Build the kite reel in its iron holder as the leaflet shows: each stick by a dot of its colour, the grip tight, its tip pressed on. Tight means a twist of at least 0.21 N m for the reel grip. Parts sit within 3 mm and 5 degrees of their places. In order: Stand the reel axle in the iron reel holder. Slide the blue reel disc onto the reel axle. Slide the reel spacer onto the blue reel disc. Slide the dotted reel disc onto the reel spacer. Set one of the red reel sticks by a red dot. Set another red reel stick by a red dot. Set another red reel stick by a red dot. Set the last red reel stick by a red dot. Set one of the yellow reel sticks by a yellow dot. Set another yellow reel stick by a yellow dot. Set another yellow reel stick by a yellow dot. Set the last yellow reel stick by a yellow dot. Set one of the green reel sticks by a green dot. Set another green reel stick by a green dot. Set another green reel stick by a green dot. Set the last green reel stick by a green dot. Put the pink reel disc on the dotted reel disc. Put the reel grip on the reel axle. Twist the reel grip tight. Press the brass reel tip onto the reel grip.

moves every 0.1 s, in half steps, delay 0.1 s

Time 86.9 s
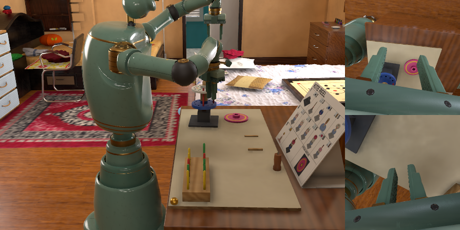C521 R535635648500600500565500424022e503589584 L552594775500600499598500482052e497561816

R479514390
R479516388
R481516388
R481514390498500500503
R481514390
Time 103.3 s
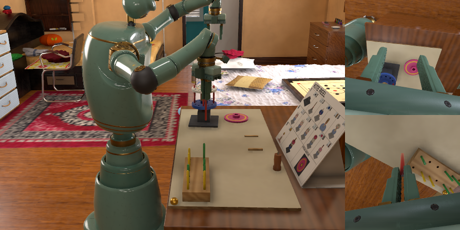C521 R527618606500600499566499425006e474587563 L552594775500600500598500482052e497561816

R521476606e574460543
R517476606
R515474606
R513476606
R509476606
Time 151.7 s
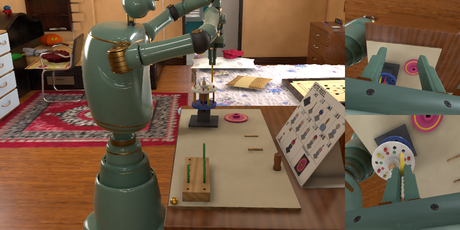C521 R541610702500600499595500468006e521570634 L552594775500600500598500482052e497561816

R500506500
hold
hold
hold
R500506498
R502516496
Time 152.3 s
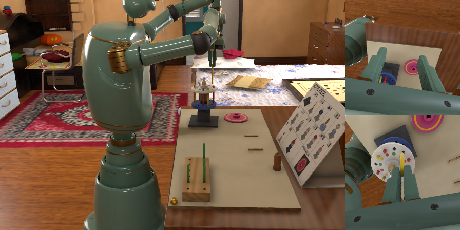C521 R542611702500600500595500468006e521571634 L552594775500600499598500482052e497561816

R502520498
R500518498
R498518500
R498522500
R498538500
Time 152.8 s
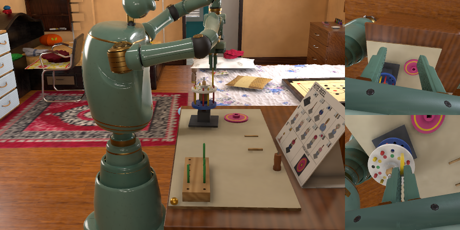C521 R542616702500600500595500468006e522575633 L552594775500600499598500482052e497561816

R498556498
R500562498
R500558500e502550498
R498544500e500540498
R498528500e500526500
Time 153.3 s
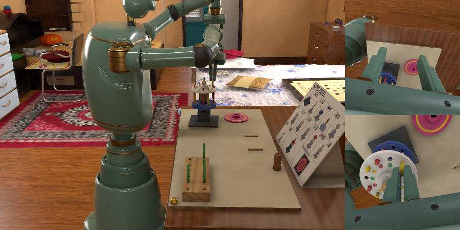C521 R542630701500600500595500468006e522585632 L552594775500600499598500482052e497561816

R498518500
R498518500
hold
hold
hold
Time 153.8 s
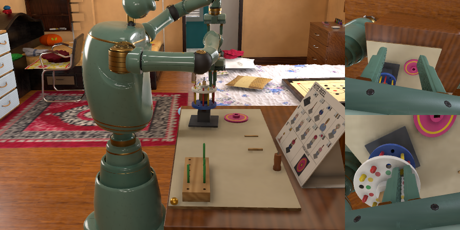C521 R542636702500600500595500468006e522590632 L552594775500600499598500482052e497561816

R498502500500500500514
R498502500500500500509
R500500500
R500484500
R500462500
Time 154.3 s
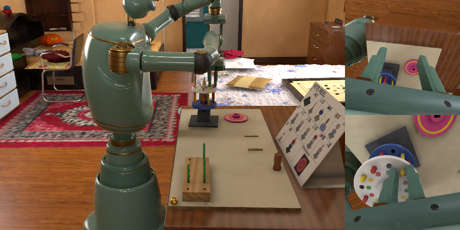C521 R542636702500600500595500468015e522590632 L552594775500600499598500482052e497561816

R496444488
R492438468
R489460440500500500503
R485494414500500500504e487502418
R483516398e481520406
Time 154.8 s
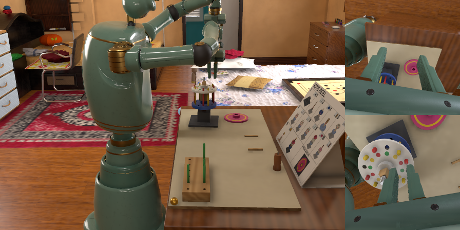C521 R541624695501600500595499468018e522581625 L552594775500600499598500482052e497561816

R483520394e473522402
R481522396e465522404
R481522396e457522404
R481522396e451522410
R481522394498502502504e445522414
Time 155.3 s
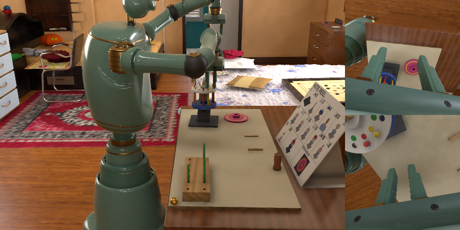C521 R537629668501600500595499468019e514587599 L552594775500600499598500482052e497561816

R481522396e439522419
R481524394
R481522396
R481522394
R481522396
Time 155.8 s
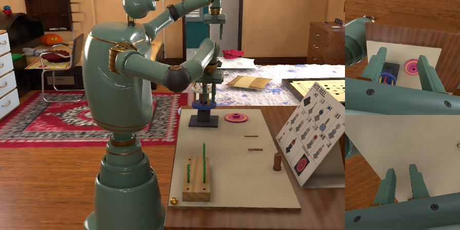C521 R532635639501600500595499468023e496592577 L552594775500600499598500482052e497561816

R481522396500500502503
R481520398
R481520396
R481520396
R481520398
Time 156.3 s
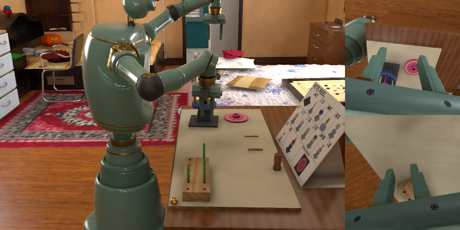C521 R527641611500600501595500468026e473594563 L552594775500600499598500482052e497561816

R483520400
R483520402
R485518416
R487518438
R494516464
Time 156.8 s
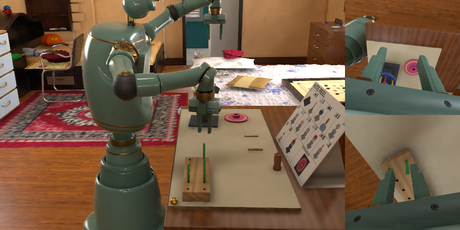C521 R523647585500600501595500468026e455591558 L552593775500600499598500482052e497561816

R498516484
R498512496
R498506500
hold
hold
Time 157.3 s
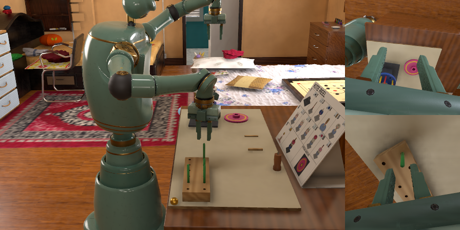C521 R522650580500600500595500468026e453591558 L552594775500600499598500482052e497561816

R500516502
R500532502500500498500
R500532500
R500524500
R500514500
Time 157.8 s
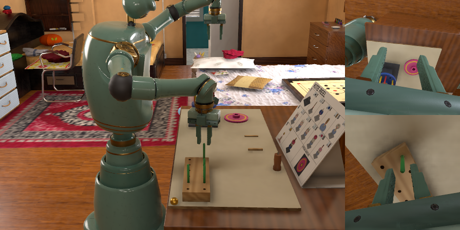C521 R522655580501600500595499468026e453592558 L552594775500600500598500482052e497561816

hold
hold
R498498500500500500474
hold
hold
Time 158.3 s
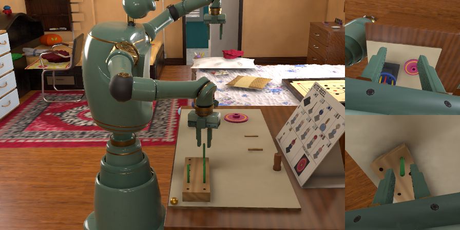C521 R522657580501600500595499468025e453592558 L552594775500600500598500482052e497561816

hold
R500496500
R500476500
R500452504
R502438516
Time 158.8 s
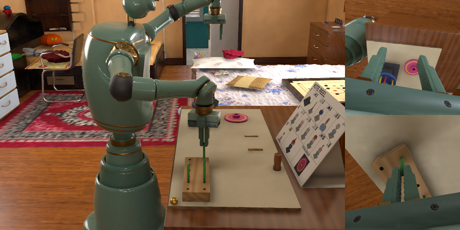C521 R523655580501600500595499468007e453592558 L552594775500600500598500482052e497561816

R504436532
R511446562
R515460590
R519466604
R519466604
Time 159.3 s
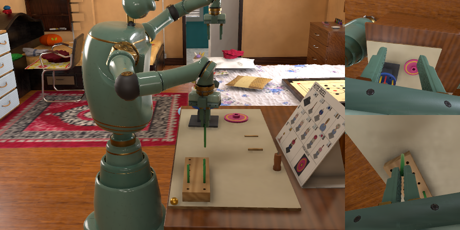C521 R524641593501600500595499468007e460592559 L552593775500600500598500482052e497561816

R517466604
R517466604
R517466604
R517466602
R517466602
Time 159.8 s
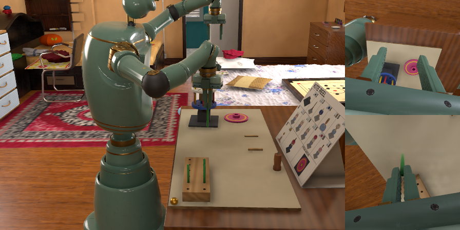C521 R529631621501600500595499468007e483592567 L552594775500600500598500482052e497561816

R517466602
R517464604
R515466602500500500500
R517466602
R517464604e559470585
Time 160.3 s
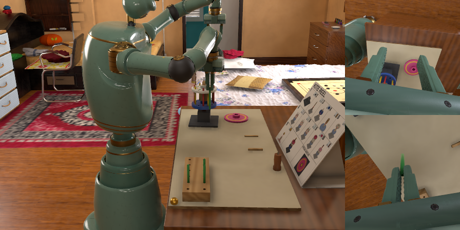C521 R534622649500600499595499468007e504583585 L552594775500600500598500482052e497561816

R517466602e551474588
R517466602e543470590
R517466602e535468592
R515468596e527472590
R513476580e519482576
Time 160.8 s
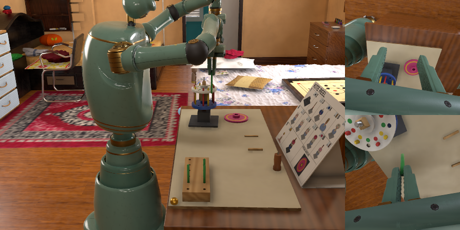C521 R538613677500600499595500468007e517574610 L552594775500600500598500482052e497561816

R511486558e510490554
R506498532e506502530
R502508512
R500510502
R500506500
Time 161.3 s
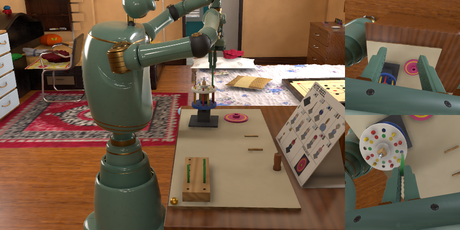C521 R541611690500600499595499468007e520572623 L552594775500600500598500482052e497561816

hold
hold
hold
hold
R498508498502500500500
R496516498504500500500
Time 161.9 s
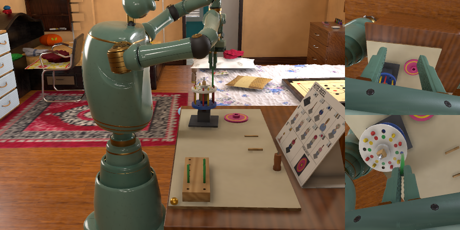C521 R541612690500600500595499468007e520572623 L552594775500600499598500482052e497561816

R496518498504500500500
R498516498
R498518500
R498524500
R500540498
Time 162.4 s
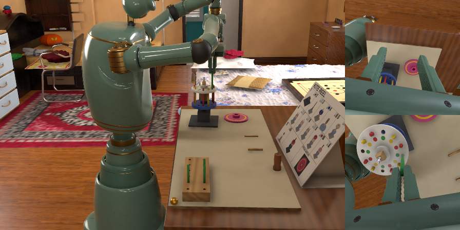C521 R540617690500600502595500468007e521577621 L552594775500600499598500482052e497561816

R500558498
R498562500e502554498
R498556500e500552498
R498540500
R498526500
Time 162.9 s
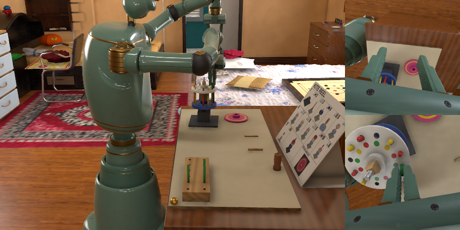C521 R540632690500600502595500468007e521588620 L552594775500600499598500482052e497561816

R498520500
R498516500
R500510498
hold
hold
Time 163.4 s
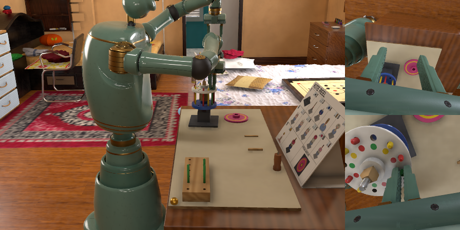C521 R540636690500600502595500468007e521592620 L552594775500600499598500482052e497561816

hold
R498502500500500500514
R498502500500500500509
hold
hold
R500486500
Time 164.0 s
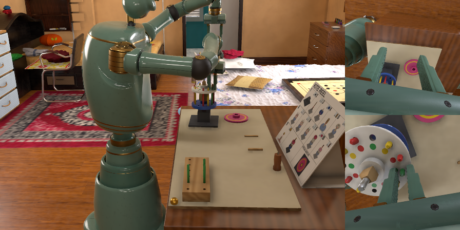C521 R540636690500600502595500468015e521593620 L552594775500600499598500482052e497561816

R500464500
R496460480
R489476442
R485494410500500500503e475504418
R483508396e465516408
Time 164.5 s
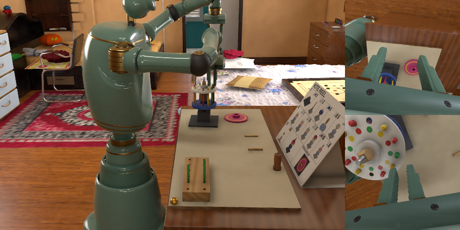C521 R539630682501600502595500468016e520587614 L552594775500600499598500482052e497561816

R483514392e457516408
R483514394e449516410
R483514394e443516414
R483514394e437514419
R483514394498502502503e433514425
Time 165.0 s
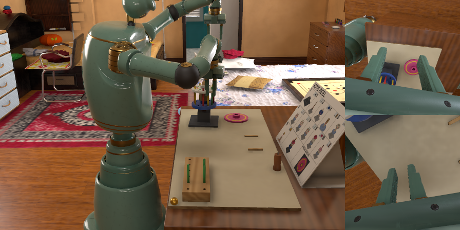C521 R535633654501600502595500468019e507592589 L552594775500600499598500482052e497561816

R483514394
R483514392498500500503
R483514392
R483514392
R483514394
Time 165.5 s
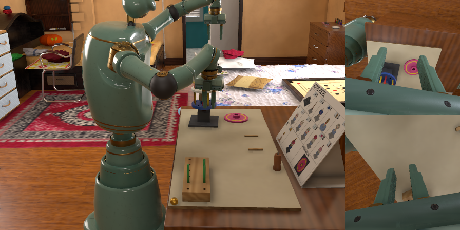C521 R531637625501600502594500467023e487595570 L552594775500600499598500482052e497561816

R483514396
R483514394
R485512394498500500503
R483512396
R483514394
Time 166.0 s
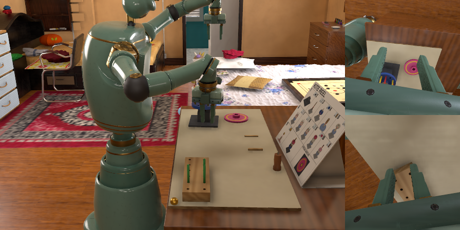C521 R527641596501600502595500468026e465593560 L552594775500600499598500482052e497561816

R483512396498500500500
R483512396
R483514396498500500500
R483514396
R483512398
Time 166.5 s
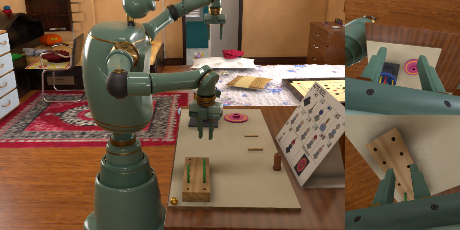C521 R523645568500600501595500468026e451589558 L552594775500600499598500482052e497561816

R485512410498500500500
R489514432
R494516458
R498514480
R500510496
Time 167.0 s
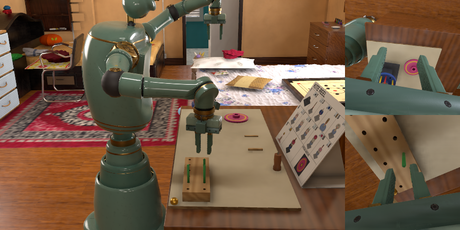C521 R520649549500600501595500468026e448588557 L552594775500600499598500482052e497561816

R500506500
hold
hold
R498500502
hold
R500500500
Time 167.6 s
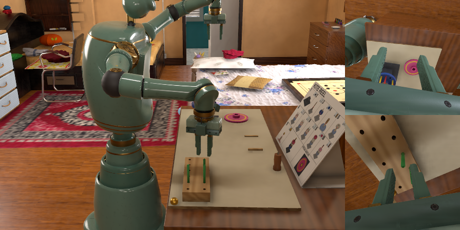C521 R520650549501600500595500467026e448588557 L552594775500600500598500482052e497561816

R500508500
R502522500
R502530500
R502530502
R500520500498500500500
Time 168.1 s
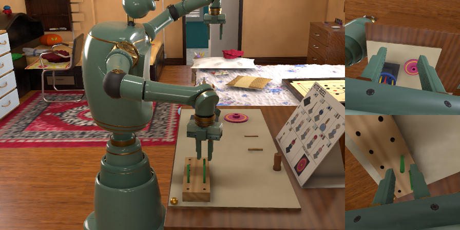C521 R520655549500600500595500467026e449589557 L552594775500600500598500482052e497561816

R498508500
hold
hold
R500498500500500500474
hold
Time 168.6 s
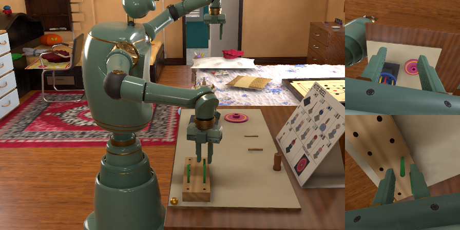C521 R520657549500600500595500467026e449590557 L552594775500600500598500482052e497561816

hold
hold
R498486500
R500464500
R500444508
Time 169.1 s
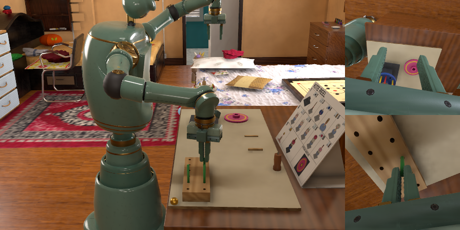C521 R520655549500600500595500468007e449589557 L552594775500600500598500482052e497561816

R502436524
R508442550
R513460580
R517470600
R519472606
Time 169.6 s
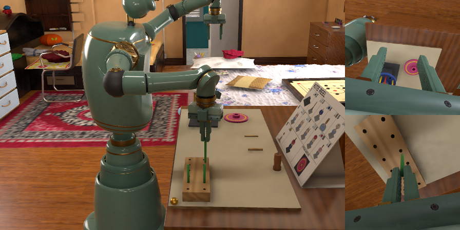C521 R522641562501600499595499467007e449588557 L552594775500600500598500482052e497561816

R519470608
R517472606
R517472606502500500500
R519472606
R517472606e570500519
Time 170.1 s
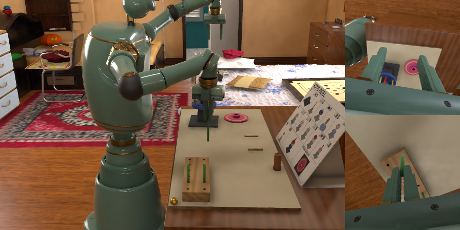C521 R527633590501600499594499467007e461592559 L552594775500600500598500482052e497561816

R517472606
R515470606
R511470608
R507470606502500500500
R505470606
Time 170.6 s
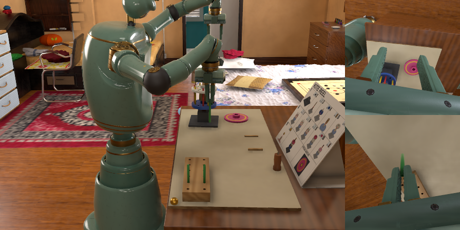C521 R531626619500600499595499467007e481590567 L552594775500600500598500482052e497561816

R503470608
R501470606
R497470606e567474563
R493470606
R489470606
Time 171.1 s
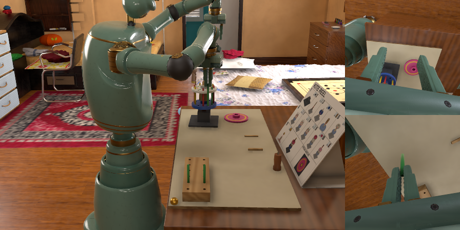C521 R531618648500600499595500467007e501582582 L552594775500600500598500482052e497561816

R487472606
R485472604e545468580
R485470604e539468584
R483470604e533468590
R481470606e527470594
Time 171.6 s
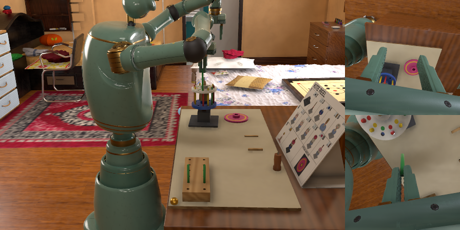C521 R527610676500600499595500467007e515572604 L552594775500600500598500482052e497561816

R481472604
R483474604
R485492586
R491520558504500498500
R496534528
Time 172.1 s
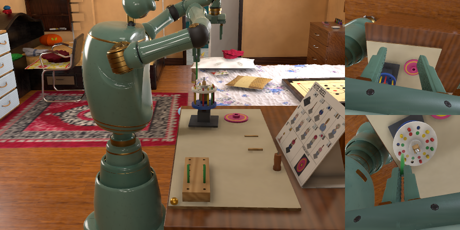C521 R522606702500600499594499467007e519564630 L552594775500600499598500482052e497561816

R500526508
R498516502
R498508500
Re502510498
hold
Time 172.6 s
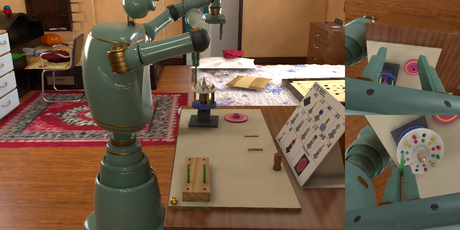C521 R522611704501600500594499467007e520568633 L552594775500600499598500482052e497561816

hold
hold
R500508500
R500516502
R498520502
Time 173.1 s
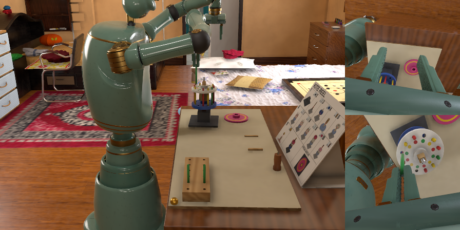C521 R522613704501600500594499467007e521569633 L552594775500600499598500482052e497561816

R498518500
R500518500
R500522500
R498540498
R498556498e506550498
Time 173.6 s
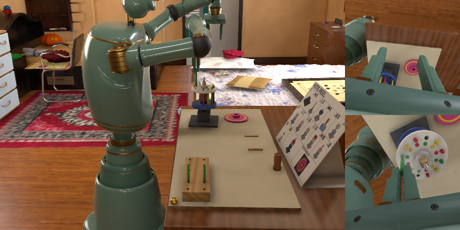C521 R523619705501600500594499467007e521574633 L552594775500600499598500482052e497561816

R500562498e506558498
R498558500
R498544500
R498528500
R498522500
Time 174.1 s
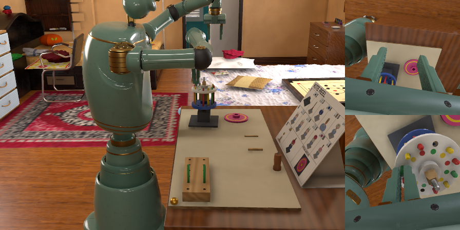C521 R522633705501600500594499467007e523586632 L552594775500600499598500482052e497561816

R498518500
R500510498
hold
hold
hold
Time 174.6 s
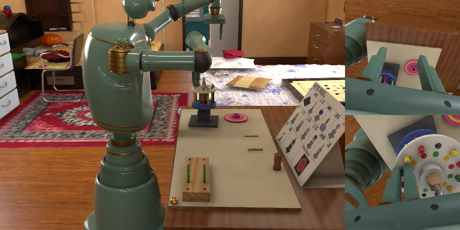C521 R522636705501600501594500467007e523589632 L552593775500600499598500482052e497561816

R500502500500500500514
R500502500500500500509
R502502498498500500500
hold
R500498500
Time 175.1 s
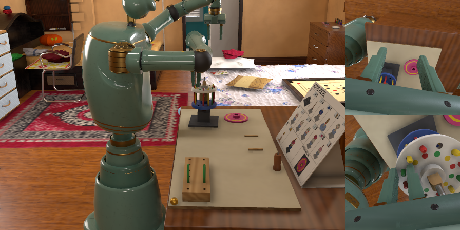C521 R522636705500600500594500467015e523589632 L552594775500600499598500482052e497561816

R500478500
R500450498
R500422496e498444498
R502410488
R508432454
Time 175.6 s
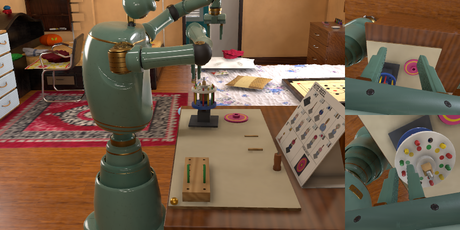C521 R523624704500600500595500467016e522581632 L552594775500600499598500482052e497561816

R511468420
R515498400e485512408
R517514394
R515522392
R515522394
